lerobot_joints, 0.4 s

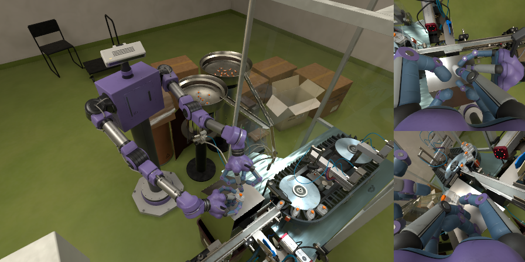R joints 60 0 34 84 -76 128, 899 -38 36, 45 81 -38, -19 -33 -93, 0, tips 0 22 147, 13 0 177, 0 -22 103, -56 0 179. L joints 75 -15 35 36 -94 155, 891 -15 121, 45 -31 -84, 26 -85 46, 15, tips 0 0 178, 34 0 132, 0 -34 132, -34 0 132. Camera 1121 -563 1089, -49 51 -71, 73 68 -2
{"right_j1.pos": 59.7, "right_j2.pos": -0.4, "right_j3.pos": 34.2, "right_j4.pos": 84.2, "right_j5.pos": -76.0, "right_j6.pos": 127.5, "right_grip.pos": 0, "right_thumb_x.pos": 0.0, "right_thumb_y.pos": 22.2, "right_thumb_z.pos": 147.5, "right_index_x.pos": 12.8, "right_index_y.pos": 0.1, "right_index_z.pos": 176.5, "right_middle_x.pos": 0.0, "right_middle_y.pos": -22.3, "right_middle_z.pos": 103.5, "right_ring_x.pos": -55.7, "right_ring_y.pos": 0.0, "right_ring_z.pos": 178.8, "left_j1.pos": 74.7, "left_j2.pos": -15.3, "left_j3.pos": 34.7, "left_j4.pos": 35.7, "left_j5.pos": -94.1, "left_j6.pos": 154.5, "left_grip.pos": 8, "left_thumb_x.pos": 0.0, "left_thumb_y.pos": 0.2, "left_thumb_z.pos": 178.4, "left_index_x.pos": 34.5, "left_index_y.pos": -0.3, "left_index_z.pos": 131.8, "left_middle_x.pos": 0.1, "left_middle_y.pos": -34.4, "left_middle_z.pos": 132.2, "left_ring_x.pos": -34.3, "left_ring_y.pos": 0.0, "left_ring_z.pos": 131.8}

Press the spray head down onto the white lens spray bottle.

{"right_j1.pos": 56.6, "right_j2.pos": 0.7, "right_j3.pos": 41.5, "right_j4.pos": 84.6, "right_j5.pos": -79.4, "right_j6.pos": 132.5, "right_grip.pos": 0, "right_thumb_x.pos": 0.0, "right_thumb_y.pos": 26.6, "right_thumb_z.pos": 141.7, "right_index_x.pos": 15.3, "right_index_y.pos": 0.1, "right_index_z.pos": 176.5, "right_middle_x.pos": 0.0, "right_middle_y.pos": -23.1, "right_middle_z.pos": 105.3, "right_ring_x.pos": -59.5, "right_ring_y.pos": 0.0, "right_ring_z.pos": 178.8, "left_j1.pos": 74.7, "left_j2.pos": -15.3, "left_j3.pos": 34.7, "left_j4.pos": 35.7, "left_j5.pos": -94.1, "left_j6.pos": 154.5, "left_grip.pos": 8, "left_thumb_x.pos": 0.0, "left_thumb_y.pos": -0.2, "left_thumb_z.pos": 178.1, "left_index_x.pos": 34.5, "left_index_y.pos": -0.3, "left_index_z.pos": 131.8, "left_middle_x.pos": 0.2, "left_middle_y.pos": -34.4, "left_middle_z.pos": 132.7, "left_ring_x.pos": -34.0, "left_ring_y.pos": 0.2, "left_ring_z.pos": 132.3}
